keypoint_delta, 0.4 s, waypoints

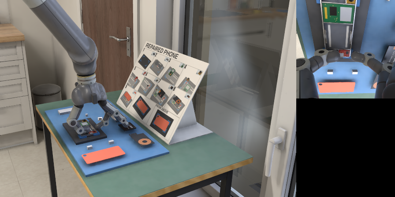R -188 519 1033, 5 100 2, 87 -6 49, 23, tips 0 -24 158, 30 112 167, 0 22 160, -30 112 167. Base. Camera 553, 0 36 93, 100 0 0

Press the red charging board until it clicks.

R518500506504500502496500498t500500500i500511492m500499500r500512491 B500500500
